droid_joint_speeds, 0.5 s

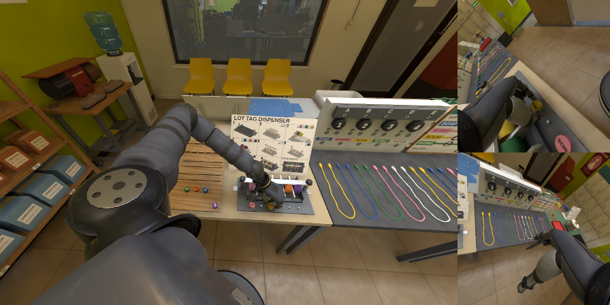R joints 110 54 -73 103 -99 95 -133, 532 -255 505, 0 0 -100, 100 0 0, 96, tips 15 -12 123, 21 106 124, 4 106 125, -13 107 122, -28 104 102. L joints 78 49 -120 103 71 -18 -1, 457 148 31, 0 0 -100, -45 89 0, 11, tips 16 -29 124, 16 -64 125, 7 -45 62, -10 -43 56, -21 -40 52. Torso joints 768. Base. Head 46 45. Camera 106 58 681, 49 50 -71, 72 -70 0

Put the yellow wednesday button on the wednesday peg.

[0.00, 0.00, 0.00, 0.00, 0.00, 0.00, 0.00, 0.00, 0.000, 0.000, 0.000, 0.000, 0.000, 0.000, 0.000, 0.000, 0.000, 0.000, 0.000, 0.000, 0.000, 0.000, 0.000, -0.02, 0.00, 0.01, -0.01, -0.02, 0.00, 0.01, 1.00, 0.000, 0.000, 0.000, 0.000, 0.000, 0.000, 0.000, 0.000, 0.000, 0.000, 0.000, 0.000, 0.000, 0.000, 0.000, 0.000, 0.000, 0.000, 0.000, 0.00, 0.00]
